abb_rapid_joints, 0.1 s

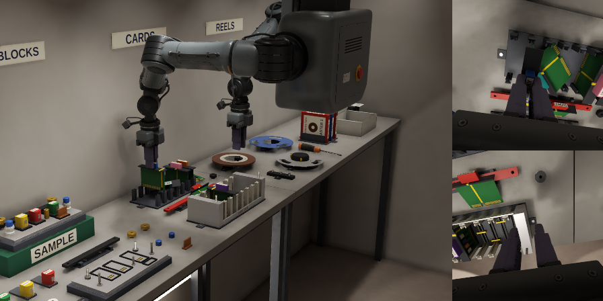R joints 105 32 -126 124 -59 -5 -3, 360 -159 1031, 0 1 -100, 0 -100 -1, 24. L joints 91 8 -120 66 -62 14 -28, 567 76 988, -1 -3 -100, 1 -100 3, 11. Torso joints 562. Base. Camera -682 1680 1626, 49 -82 -28, -86 -52 1
T_ROB_R: MoveAbsJ [104.8,31.7,-126.5,124.3,-59.1,-4.6,-2.7], vmax, fine, tool0;
T_ROB_R: g_MoveTo 24.0;
T_ROB_L: MoveAbsJ [90.7,7.9,-120.0,65.9,-61.5,13.6,-28.4], vmax, fine, tool0;
T_ROB_L: g_MoveTo 11.0;
Set_torso [561.6];
Set_base [0.0,0.0,0.0];

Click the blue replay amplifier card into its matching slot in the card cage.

T_ROB_R: MoveAbsJ [104.8,31.7,-126.5,124.4,-59.1,-4.6,-2.7], vmax, fine, tool0;
T_ROB_L: MoveAbsJ [94.4,9.3,-117.3,73.5,-64.5,12.5,-23.6], vmax, fine, tool0;
T_ROB_L: g_MoveTo 0.0;
Set_base [-0.1,0.0,0.0];
